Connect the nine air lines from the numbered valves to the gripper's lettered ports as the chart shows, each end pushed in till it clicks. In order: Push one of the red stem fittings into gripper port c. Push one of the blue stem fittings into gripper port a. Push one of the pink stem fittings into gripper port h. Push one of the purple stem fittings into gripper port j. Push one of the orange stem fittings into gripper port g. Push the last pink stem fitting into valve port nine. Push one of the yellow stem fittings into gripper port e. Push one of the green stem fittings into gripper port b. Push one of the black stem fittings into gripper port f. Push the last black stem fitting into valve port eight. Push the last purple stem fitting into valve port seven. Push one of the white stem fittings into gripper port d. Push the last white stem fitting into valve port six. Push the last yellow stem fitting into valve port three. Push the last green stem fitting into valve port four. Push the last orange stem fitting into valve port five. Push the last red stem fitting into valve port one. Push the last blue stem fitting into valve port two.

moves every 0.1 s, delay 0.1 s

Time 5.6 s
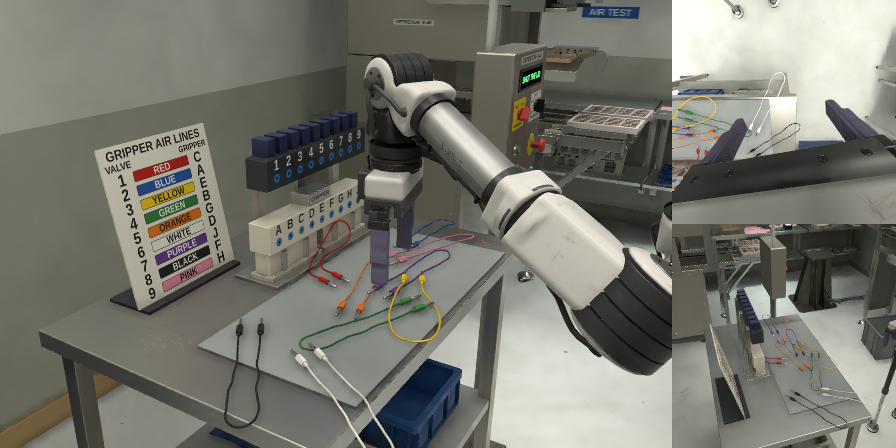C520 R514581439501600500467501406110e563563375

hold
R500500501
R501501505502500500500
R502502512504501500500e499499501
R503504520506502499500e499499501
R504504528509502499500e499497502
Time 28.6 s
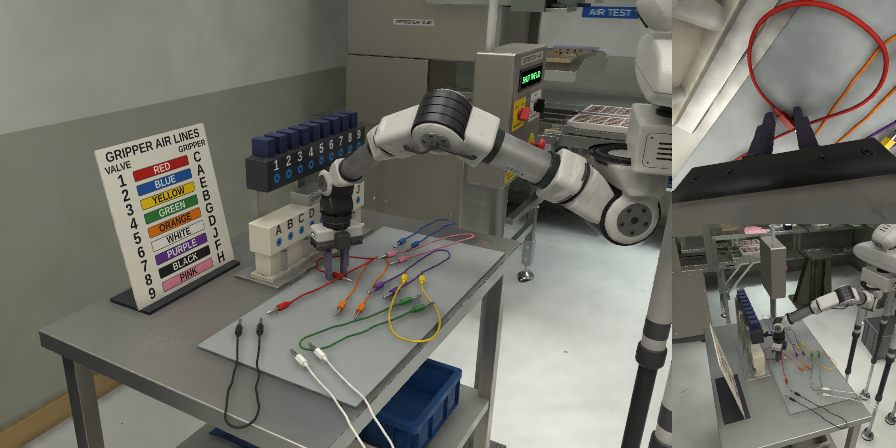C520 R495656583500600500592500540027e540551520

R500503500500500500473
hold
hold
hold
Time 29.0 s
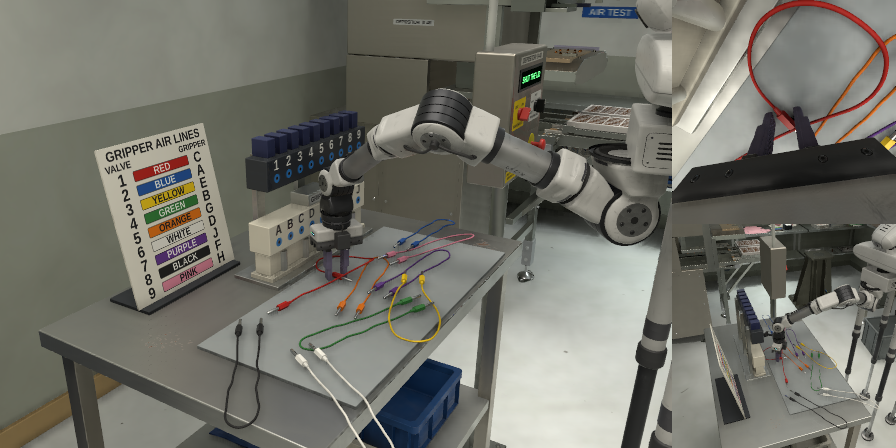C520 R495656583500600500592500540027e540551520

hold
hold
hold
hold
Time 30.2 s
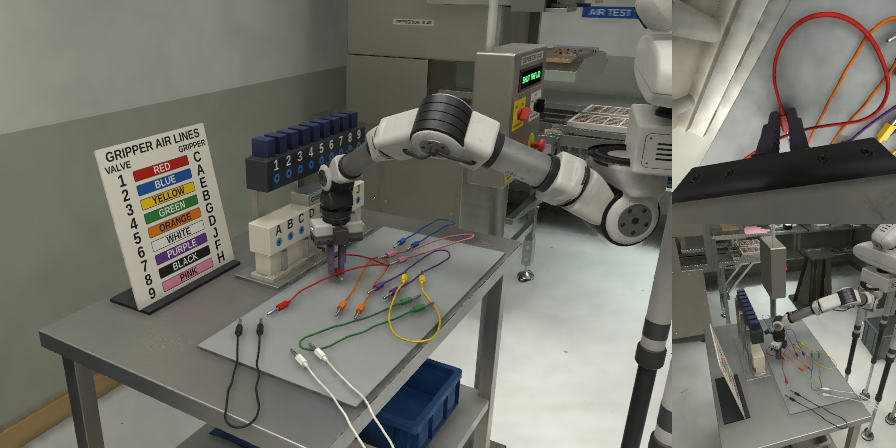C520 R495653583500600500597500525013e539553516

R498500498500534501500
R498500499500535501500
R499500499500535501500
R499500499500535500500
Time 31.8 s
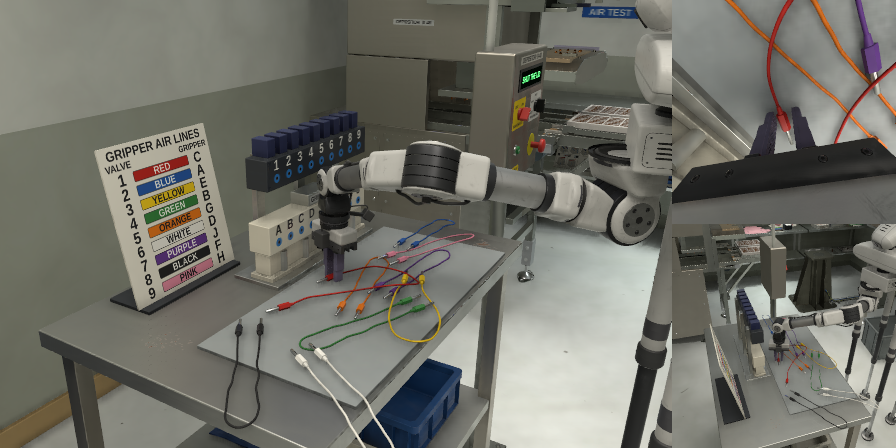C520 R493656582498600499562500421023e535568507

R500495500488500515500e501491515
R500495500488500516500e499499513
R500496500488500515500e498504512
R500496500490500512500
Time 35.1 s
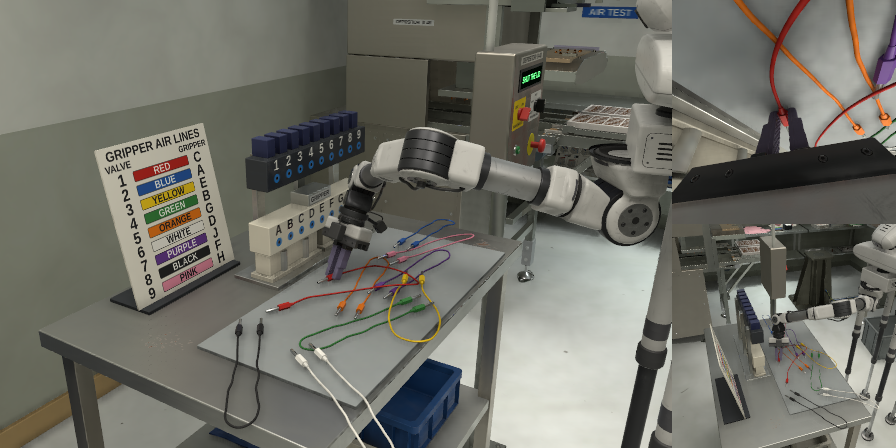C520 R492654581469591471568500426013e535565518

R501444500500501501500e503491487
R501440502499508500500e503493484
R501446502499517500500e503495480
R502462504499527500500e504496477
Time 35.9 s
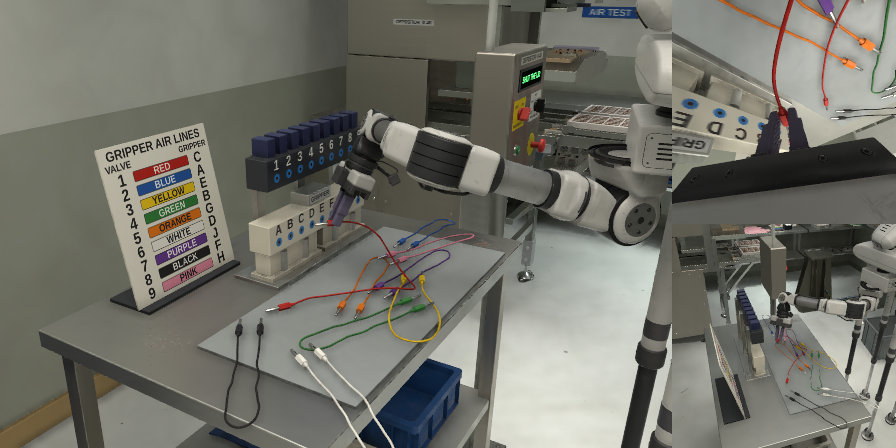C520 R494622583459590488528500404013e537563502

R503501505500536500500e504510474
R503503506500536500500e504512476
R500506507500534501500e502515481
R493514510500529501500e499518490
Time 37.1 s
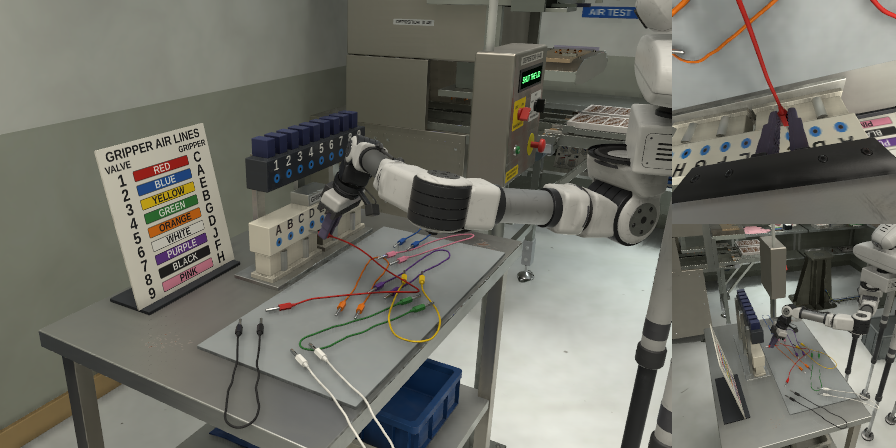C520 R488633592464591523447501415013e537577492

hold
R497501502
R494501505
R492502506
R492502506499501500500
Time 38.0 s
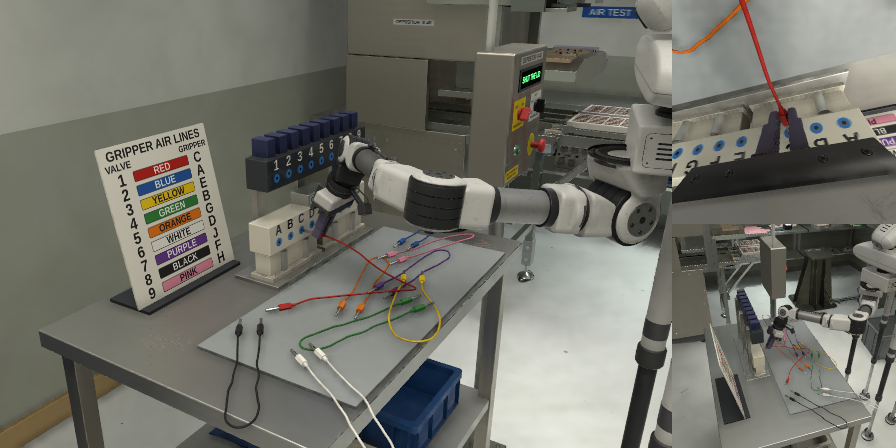C520 R484634595465591522447500415013e535578496

R492500505e498499508
R490500507e498497510
R488500507
R487500508
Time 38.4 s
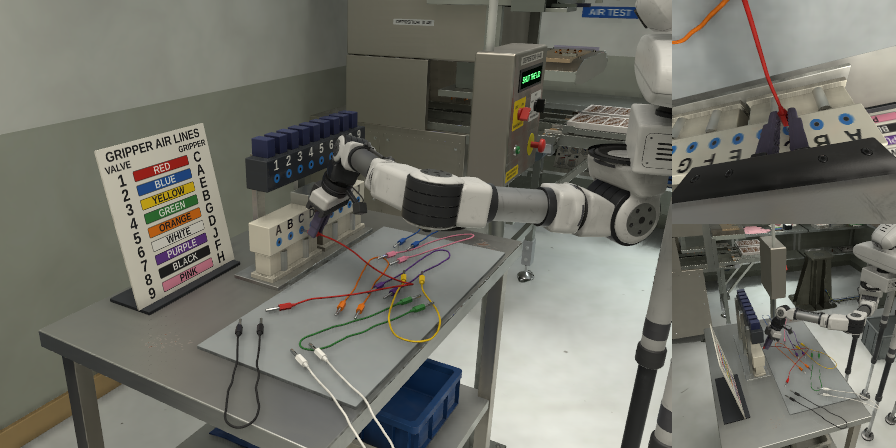C520 R481634596465591522447500415013e535578499

R486500509
R485500509
R488501507
R493501504
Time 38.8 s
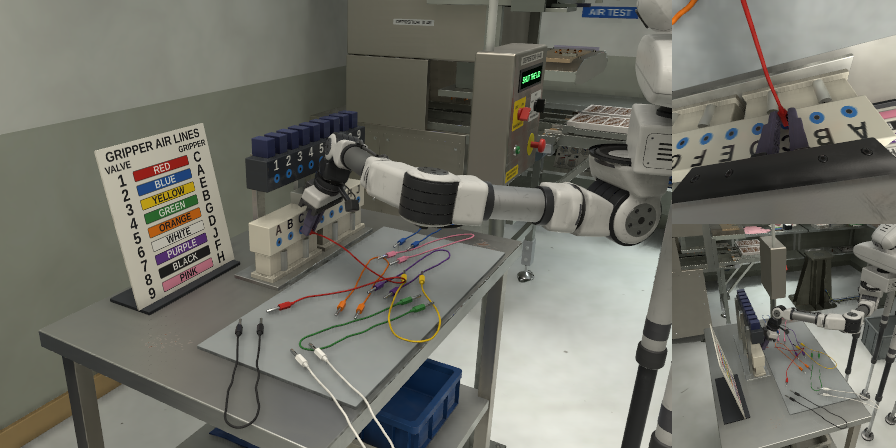C520 R478634599466591522447500415013e534579503

R497501501
R501501499
R502500499
R502500499
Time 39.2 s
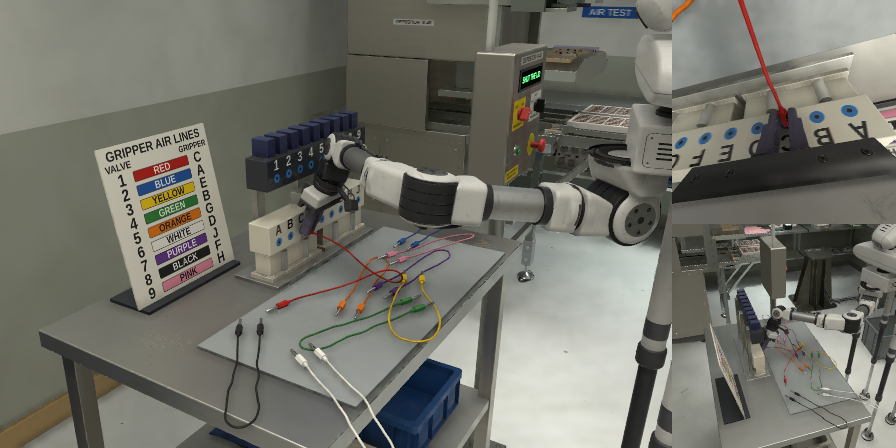C520 R478634599465591522447500415013e534579503

hold
hold
hold
hold
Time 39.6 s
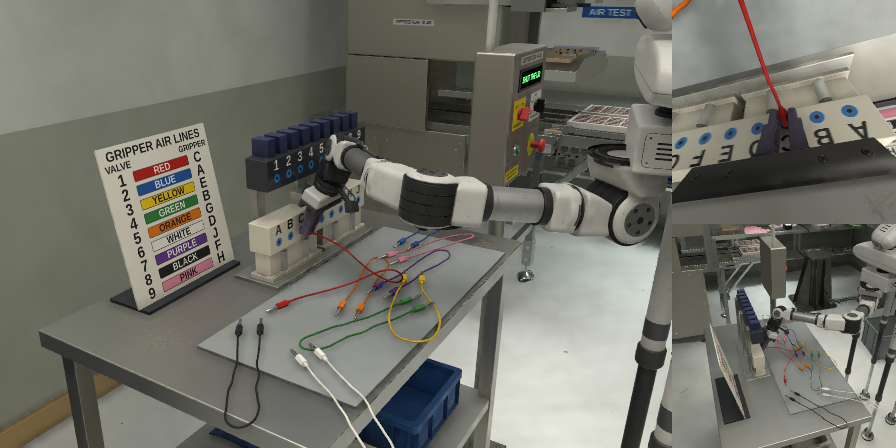C520 R478634599464591522447500415013e534579502

R500500500
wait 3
R500500499500500500515
R500500499500500500510
hold
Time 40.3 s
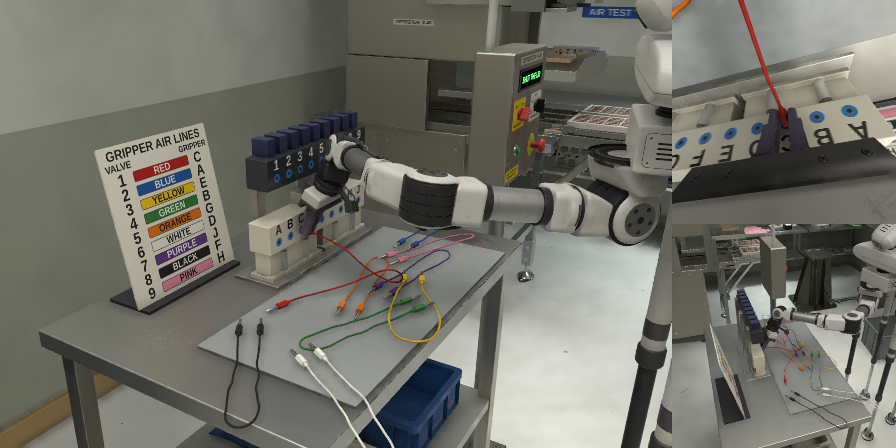C520 R478634599465591522447500415013e534579502

hold
hold
hold
R504496498
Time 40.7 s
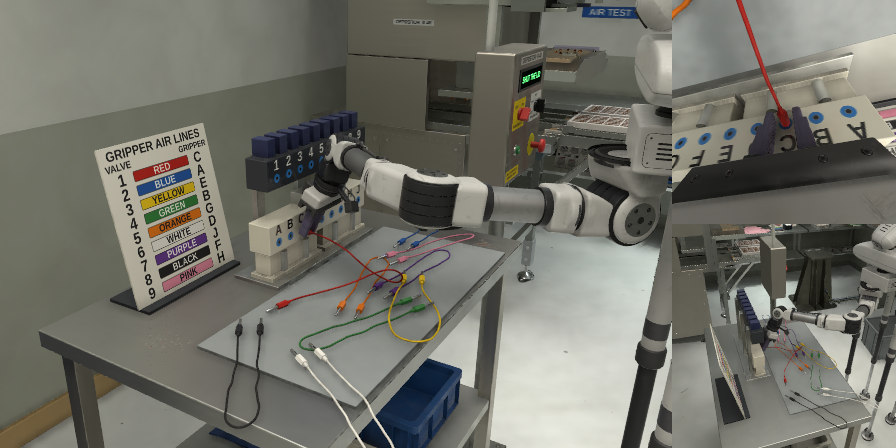C520 R478634599465591522447500415023e534579502

R513487493
R525479490500497500500
R537475494500489500500e506476491
R545479505500480500500e504472507
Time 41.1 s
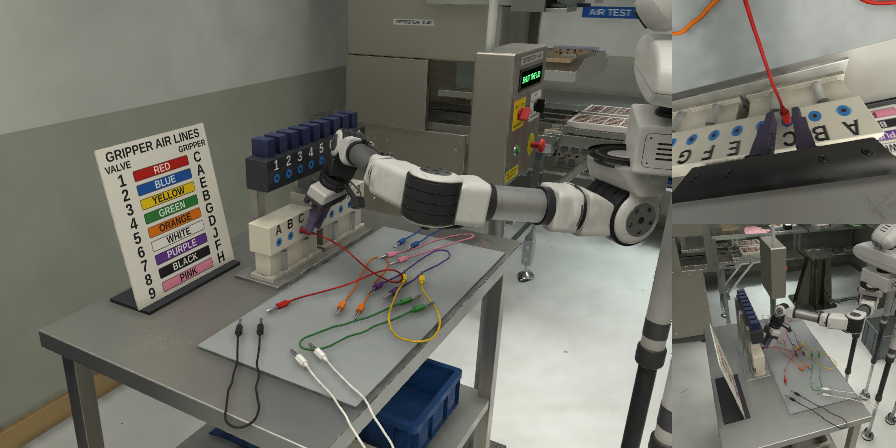C520 R482630596464591522448500415023e535577498

R548489520499471499500e499476531
R547499531500464499497e496483552
R545503537500461499500e497487565
R544503537500461499500e500493570
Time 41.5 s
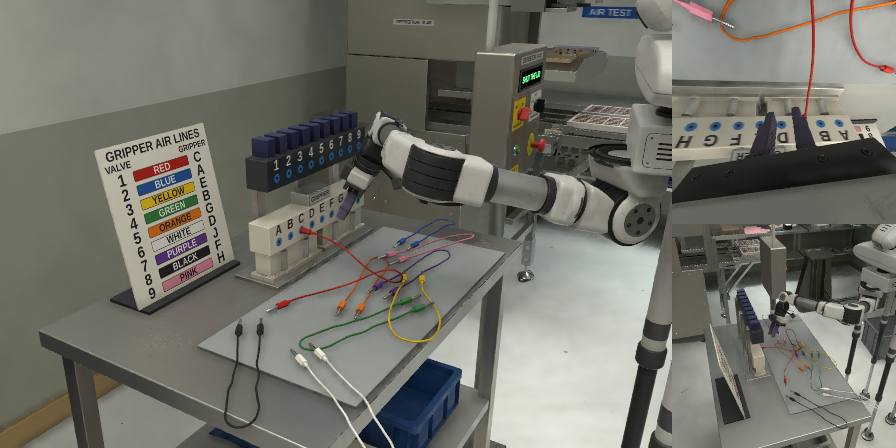C520 R500625602459591507482500402023e535568508

R544502537500461499500e504498571
R544503537500460499497e509502572
R543507536500461499500e513507568
R541512535500462499500e516511563
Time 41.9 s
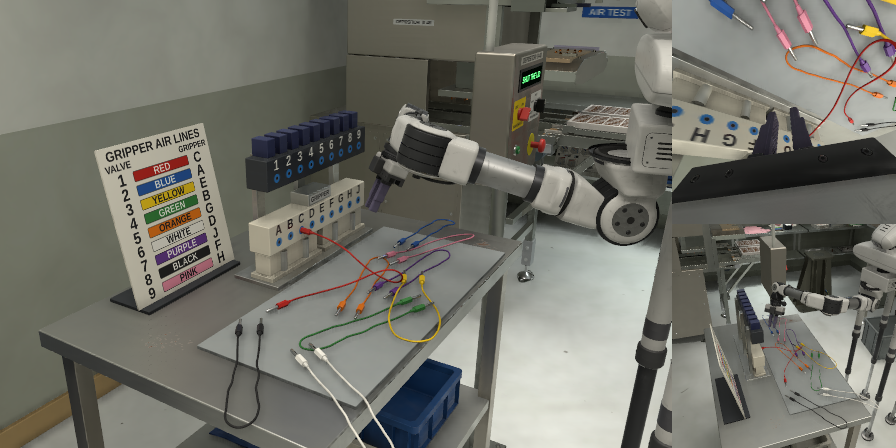C520 R517625617461591485535500406018e536566536

R538522532500465499500e519509558
R533532527500470500500e518512548
R524541520500477500500e513519534
R515544513500484500500
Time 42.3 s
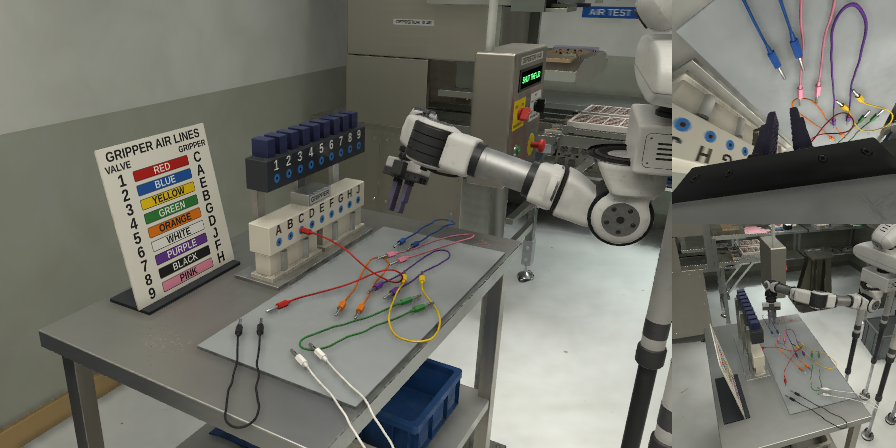C520 R533633630472591468575499434018e543570559

R508538508501489500500
R505527505501494500500
R503514502
R501505500
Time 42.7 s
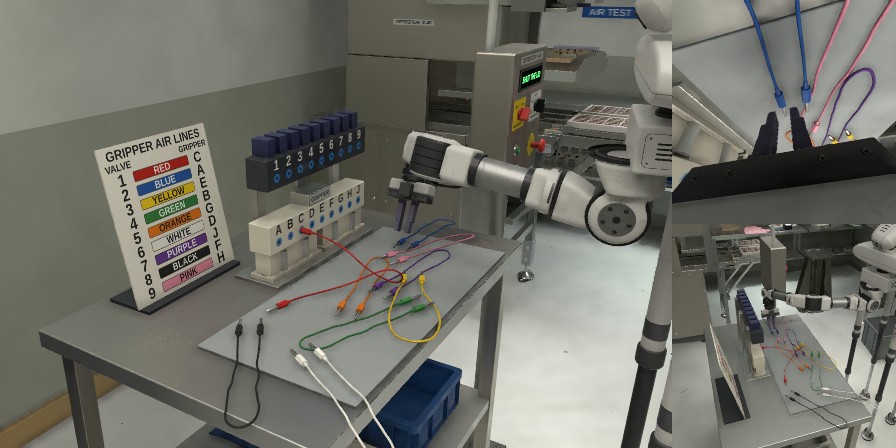C520 R537648634478591464585500448018e545579566

hold
R499499500500500500500
hold
hold
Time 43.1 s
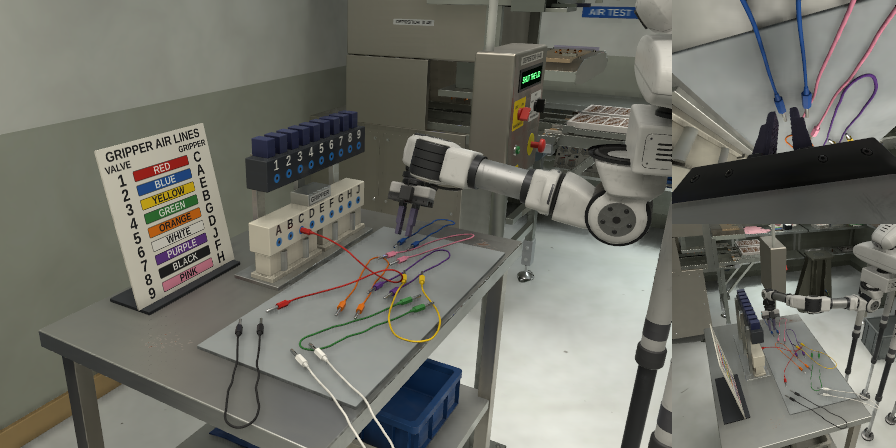C520 R537649634478591464585500448018e545580566

hold
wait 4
R500506502
R499513503500501500500
R499517502
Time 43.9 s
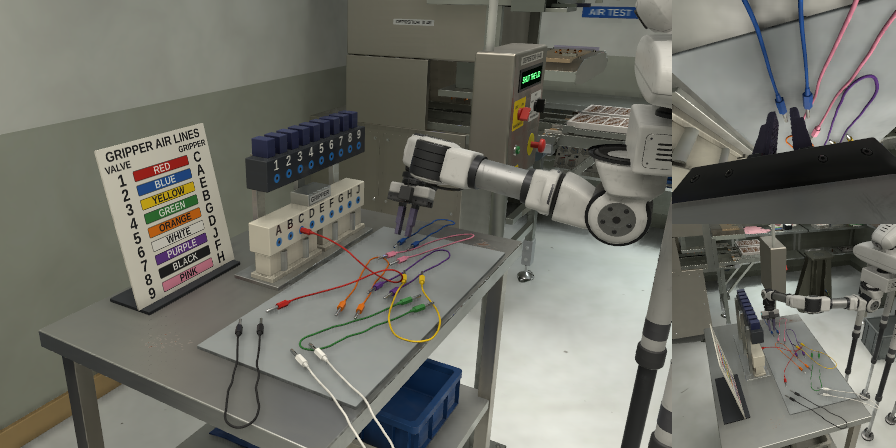C520 R537650634478591464586500448018e546580567

R500515501
R500509500501500500500
hold
hold
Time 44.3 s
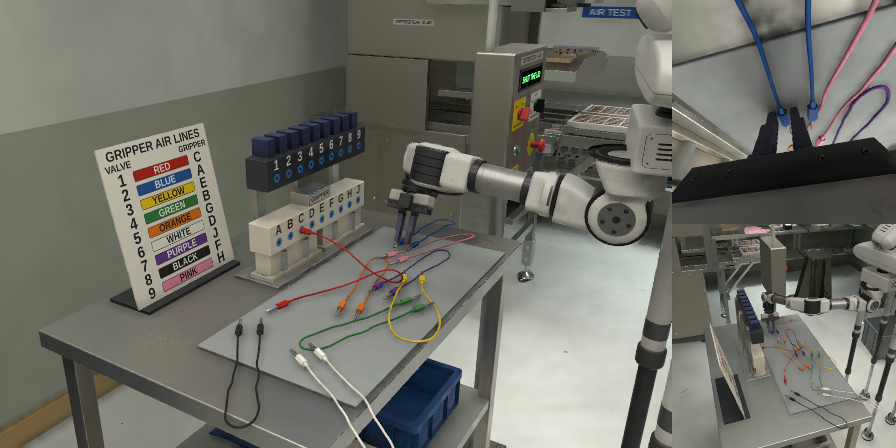C520 R537655635478591464585500447018e546583567

R500502500500500500482
hold
hold
hold
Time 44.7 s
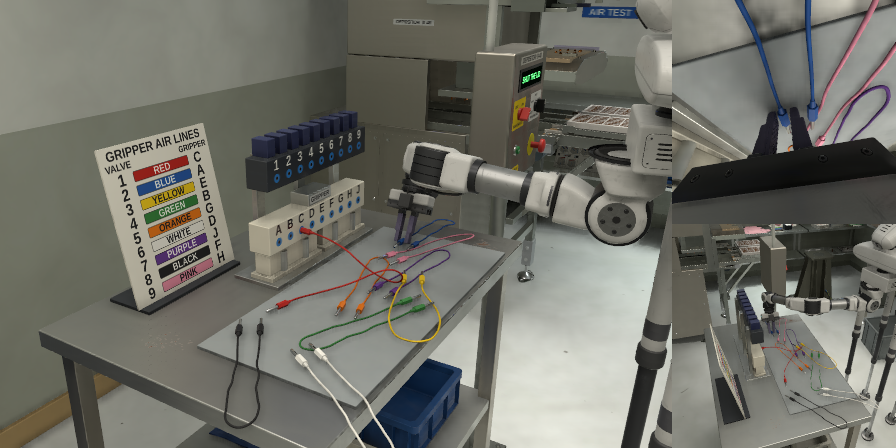C520 R537655635478591464585500447018e546583567

hold
hold
hold
hold
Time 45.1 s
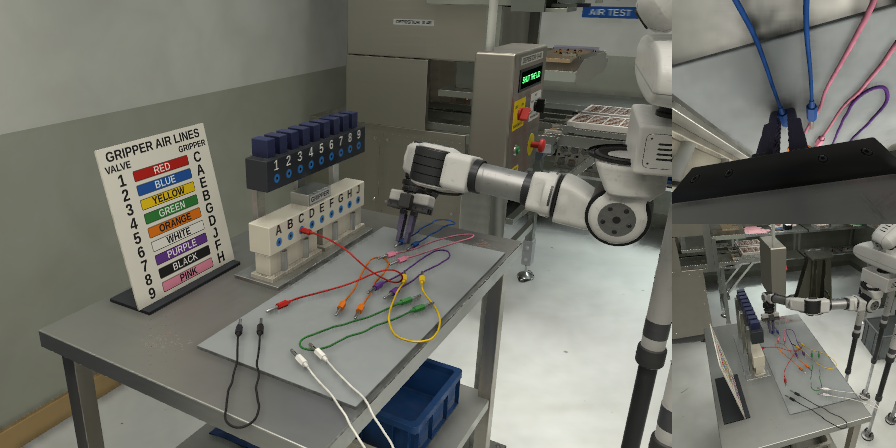C520 R537655635478591464585500447011e546584567

hold
R499487500e500489498
R498470499e500480497
R498451498e501471495
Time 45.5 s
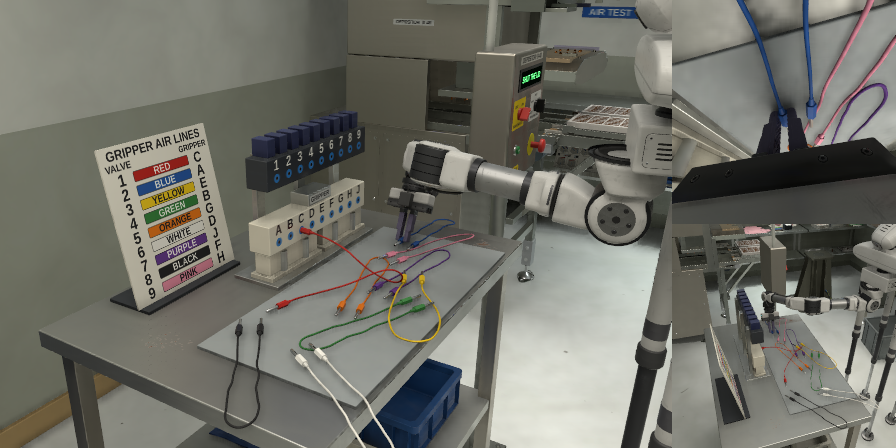C520 R537652635478591464585500447011e546583567

R497443496500501500500e504461493
R490441487500507500500e501455483
R483446476500515500500e494458467
R475465460499524500500e484472448
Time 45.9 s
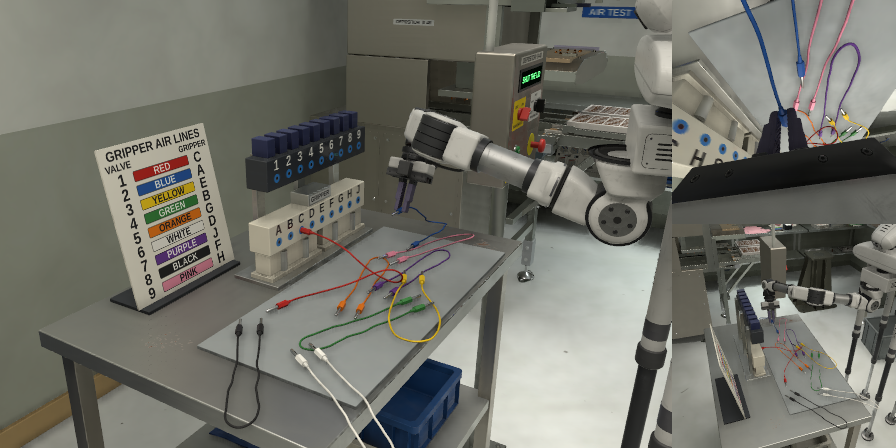C520 R534630632476591466582501442011e546568563

R470482450499531501500e479483434
R466495444499534501500e480489423
R466498444500535501500e485494419
R467499444500536501500e491501416
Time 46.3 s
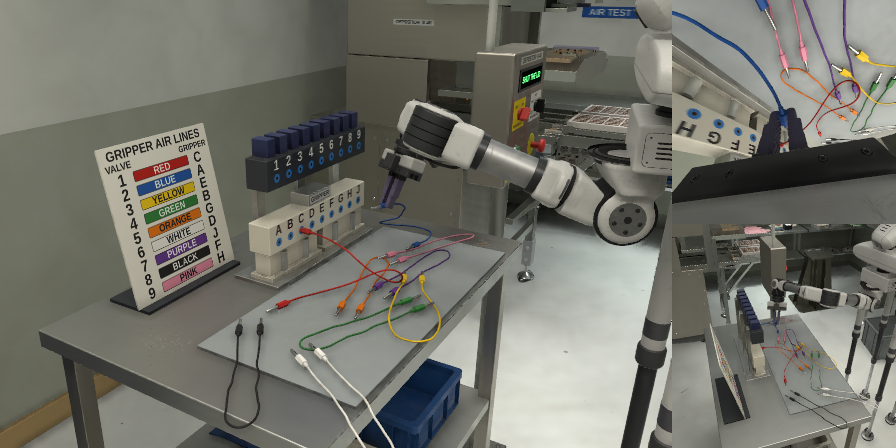C520 R523623612463591479551500414011e539559538

R467500445499536500500e494515414
R465500445499535500500e500524414
R463500446499534501500e508524417
R460500449500534501500e516521424
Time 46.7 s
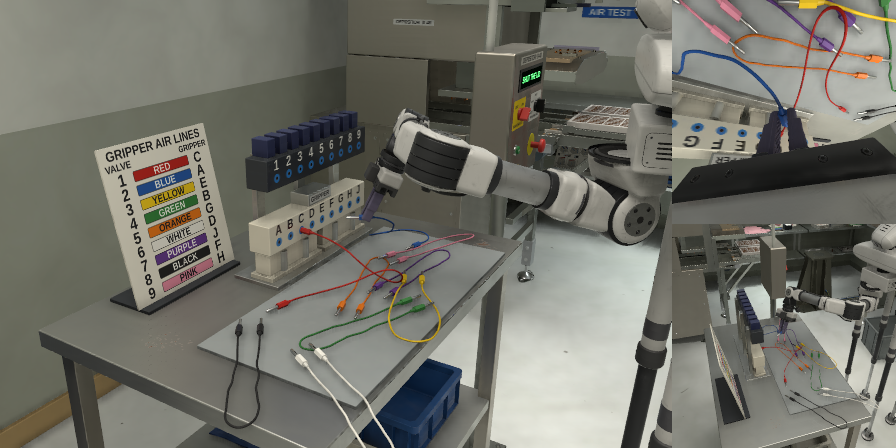C520 R509623590458591499504500400011e537563505

R457500454500534501500e520519434
R451503464500531501500e515521455
R446507477499526501500e506522477
R449516492499518501500e496523499
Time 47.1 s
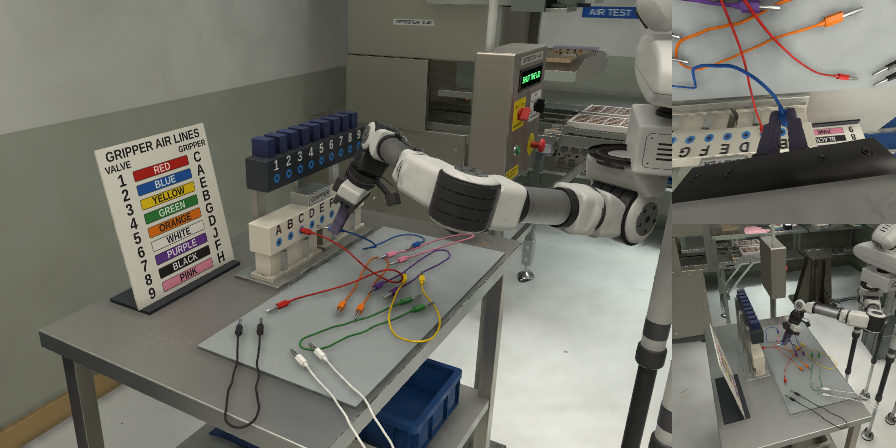C520 R492624573462591517460501408011e543572478

R457523503499511501500e491521511
R470525509500506501500e490517515
R480520510
R490513507
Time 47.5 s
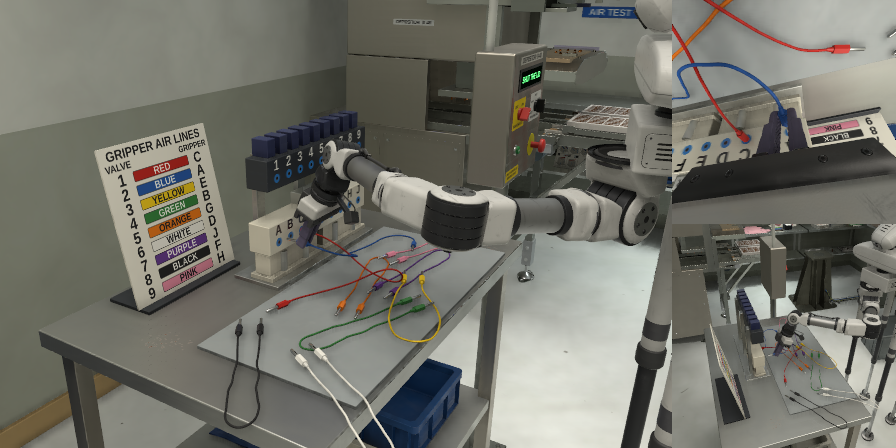C520 R476632574465591523447500415011e541580480

hold
hold
hold
hold
R499500502499500499500
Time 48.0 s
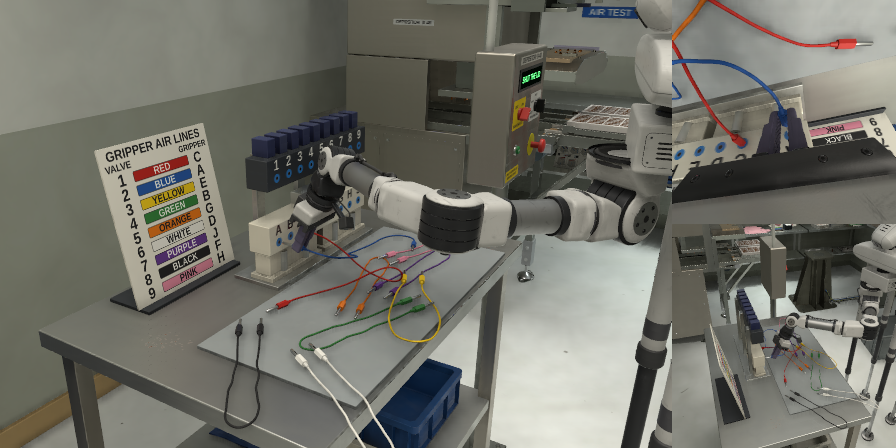C520 R474635575464591523447500415011e540582482

R497500504499500498500
R496500504
R496500503
R495500503
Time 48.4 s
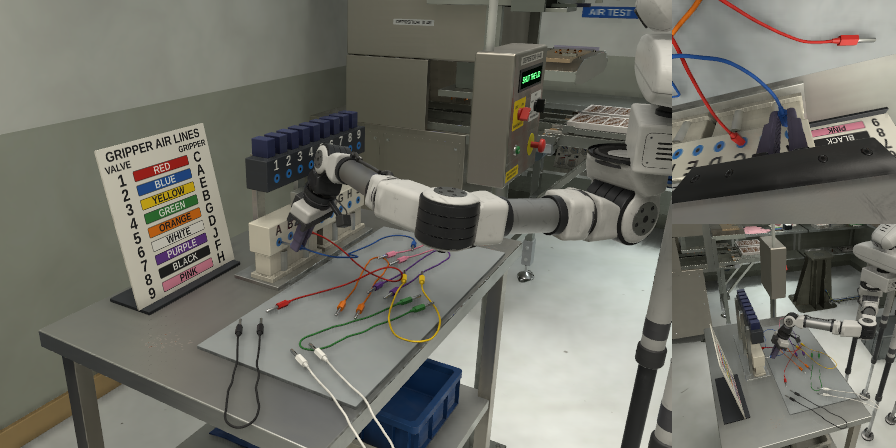C520 R473635576466591522447500415011e539582485

R494500504
R491500505
R490500507
R488500508500500500500
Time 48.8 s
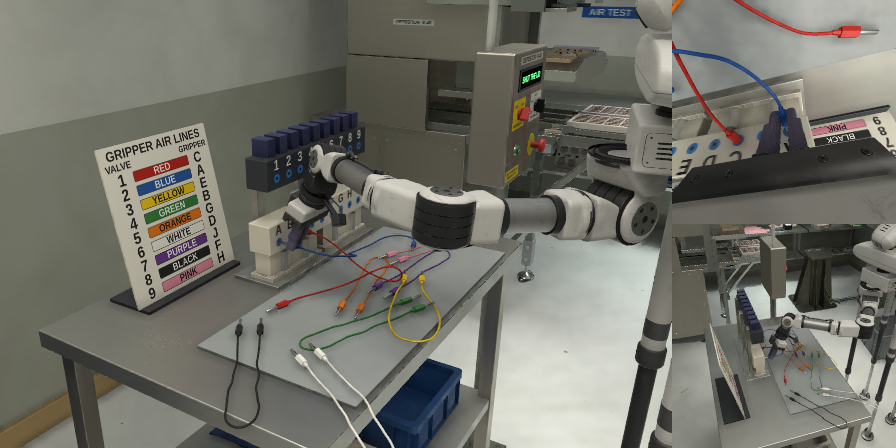C520 R470635578466591522447500415011e538582487

R488499509
R487500509
R486500510
R489500508
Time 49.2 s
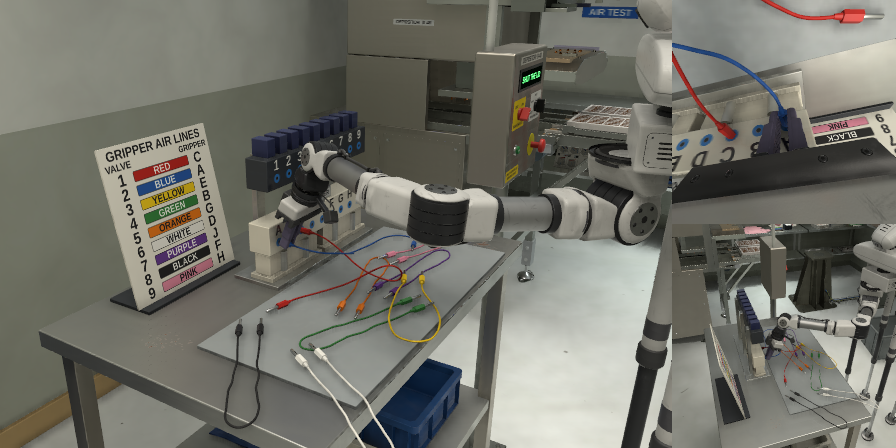C520 R466634580467592521447500415011e536583492

R494500504
R498500502e501498497
R502500499e503495492
R503500499e503497492
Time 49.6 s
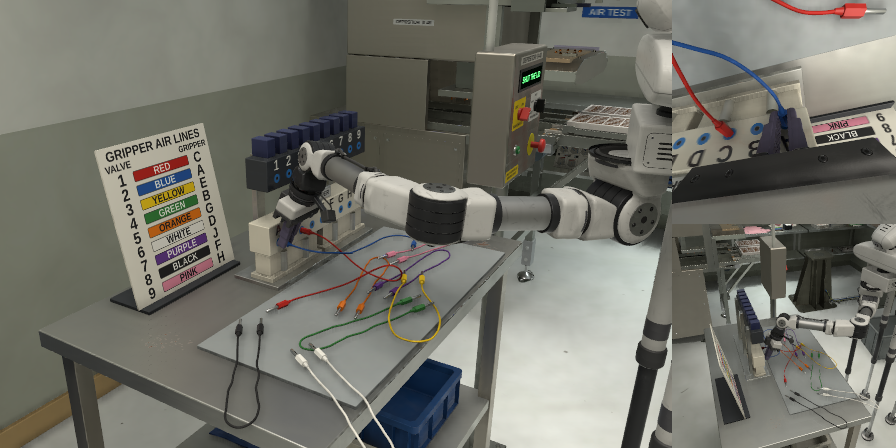C520 R466635580467592521447500415011e536583493

hold
hold
hold
R500499500500500500500
hold
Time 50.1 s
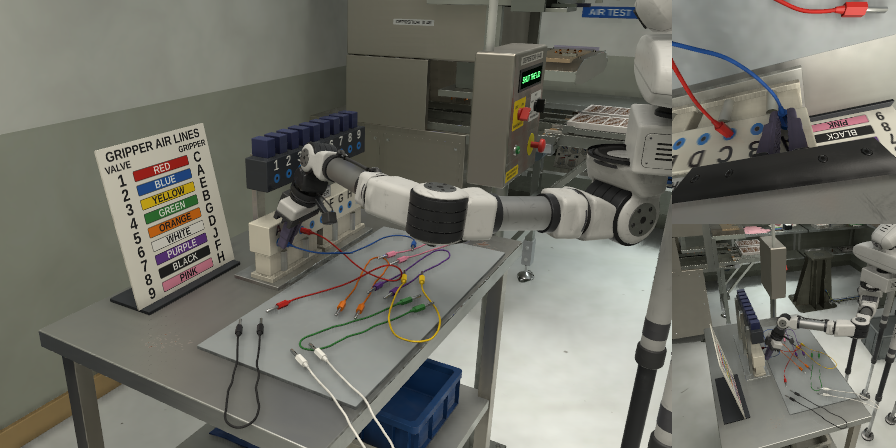C520 R466635580465591521447500415011e536582492

hold
hold
R501500500500500500514
R501500500500500500512
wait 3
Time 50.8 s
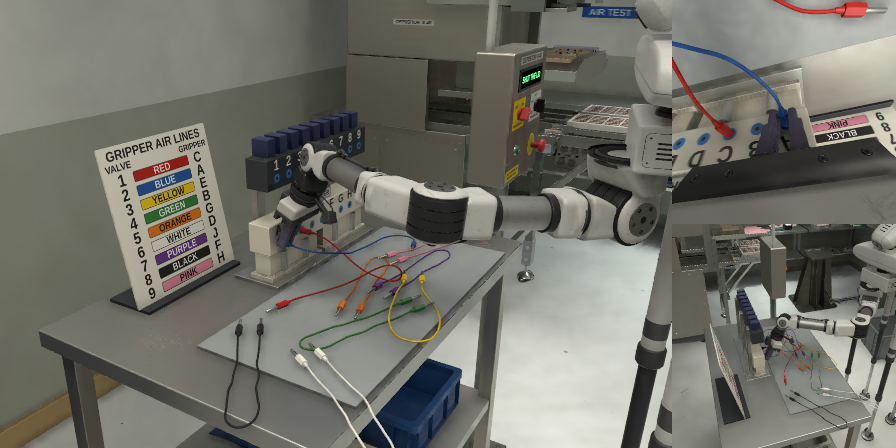C520 R466635580466592521448500415021e536582492

hold
R500499499
R507493495
R516484491
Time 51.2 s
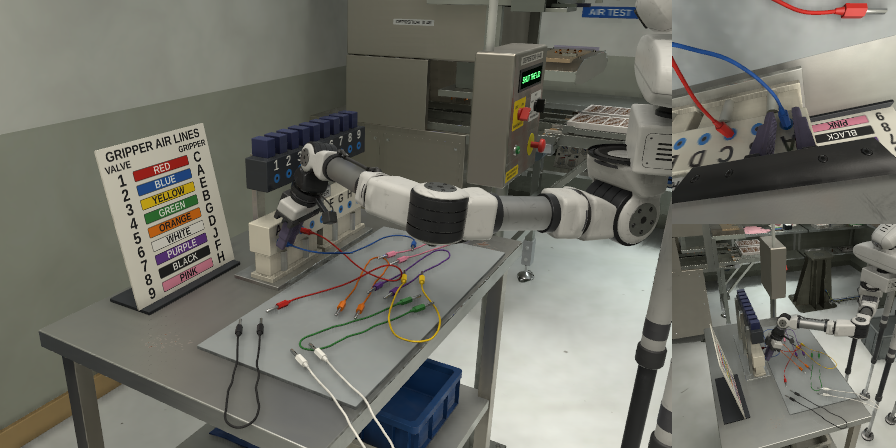C520 R466634580466592521447500415023e536582492

R528477490500497500500
R538476495500491500500e509479484
R546482508500482500500e505475498
R550492523500474499497e498477517
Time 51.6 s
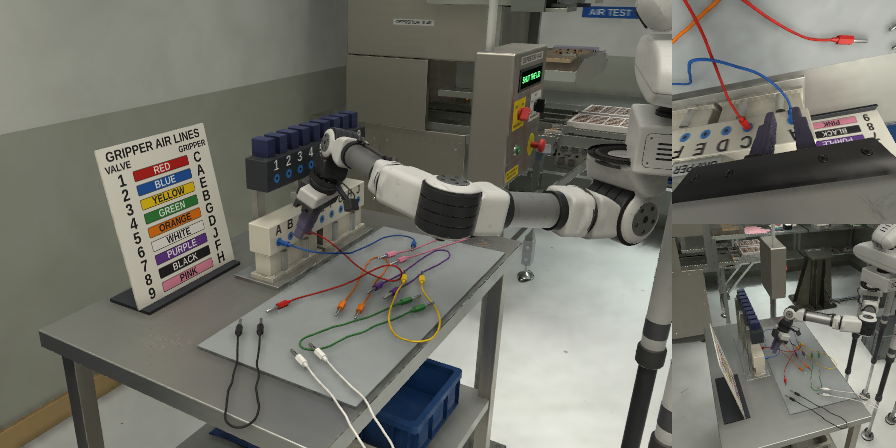C520 R478626577464591519454500411023e539577486

R551500534500469499500e492480536
R551503538500467499500e490482548
R551503538500466500500e490487556
R551503538500465500500e492491561
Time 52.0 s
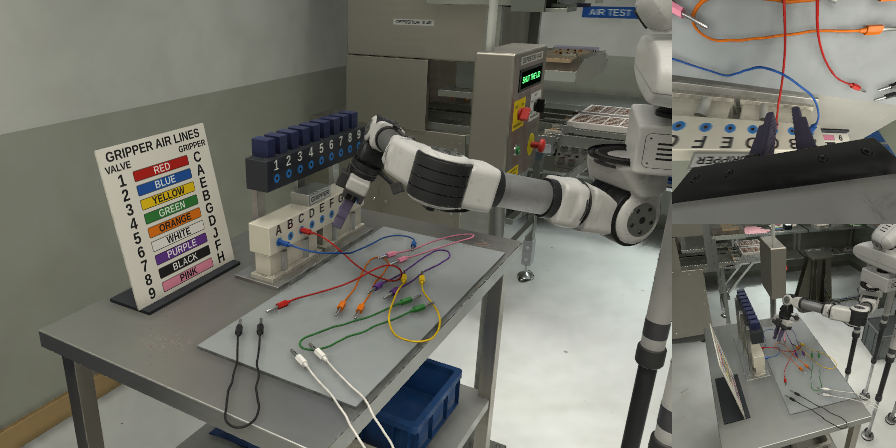C520 R498625590459591502495500400021e537569497

R550506538501465500500e495496564
R548510537501466499497e498502563
R543520532500470499500e500510558
R535529526500474499500e501516550
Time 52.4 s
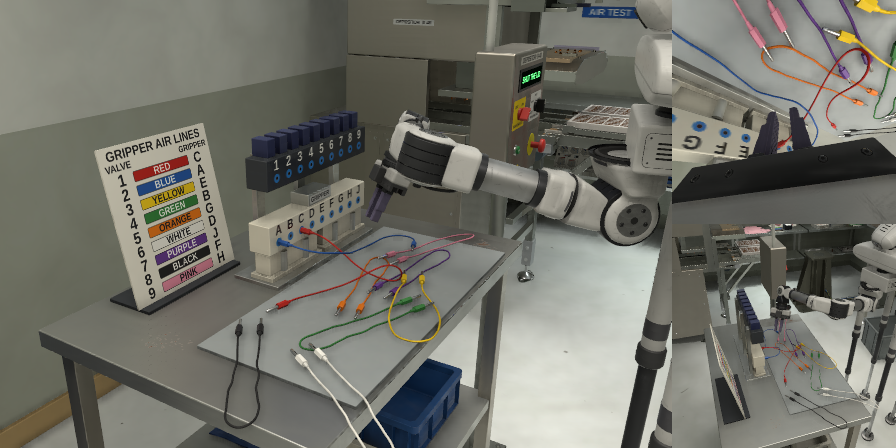C520 R518628605462591483541500409017e535567522

R526538519500481500500e501521537
R517541513500486500500e500524525
R510538508500491499500e500522518
R506530505500494499500
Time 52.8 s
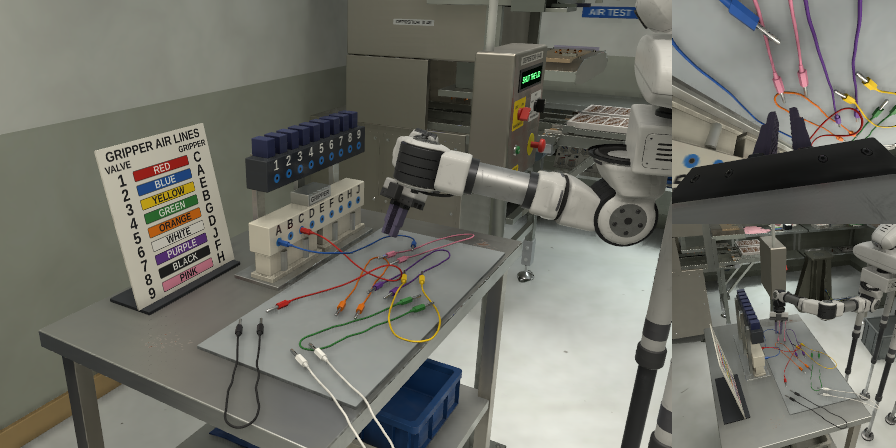C520 R527643612467591473563500422017e535574538

R503518503
R502508501
R500501500
hold
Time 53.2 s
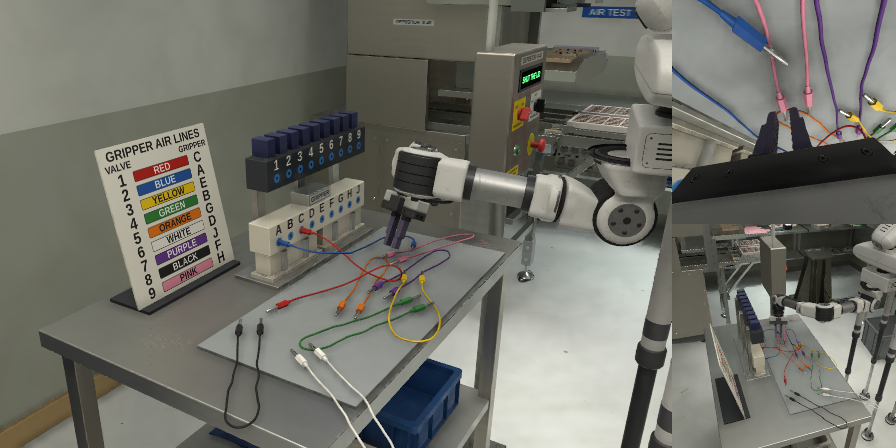C520 R528649613469591472565499424017e535579541

hold
R501505502501502501500
R502511503501503501500
R502516502500503500500
R500515501
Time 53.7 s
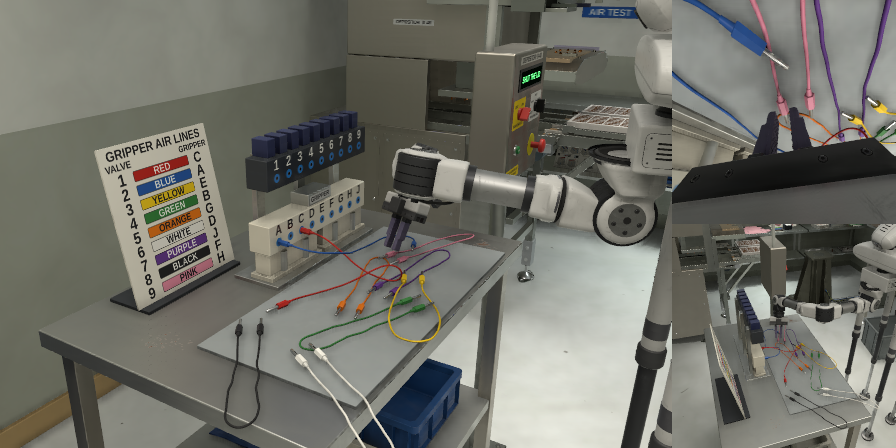C520 R529651614467591474564501423017e535580541

R500510501
R500504500
hold
R500501500500500500483
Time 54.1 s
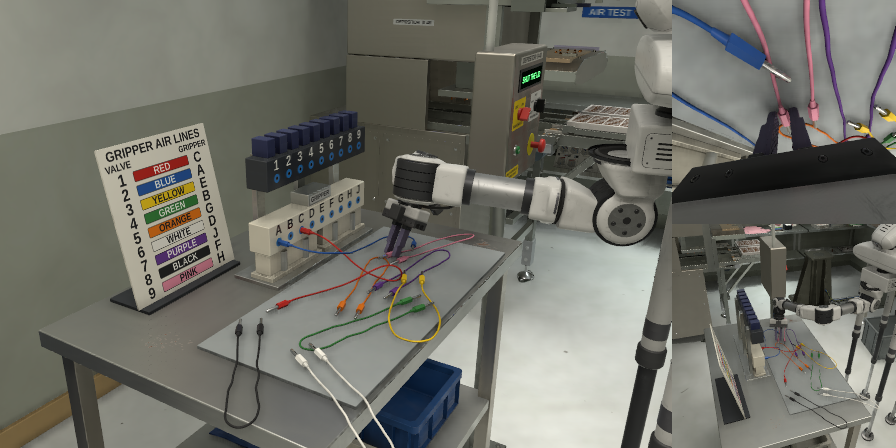C520 R529655614467591474563500422017e535583542

hold
hold
hold
hold
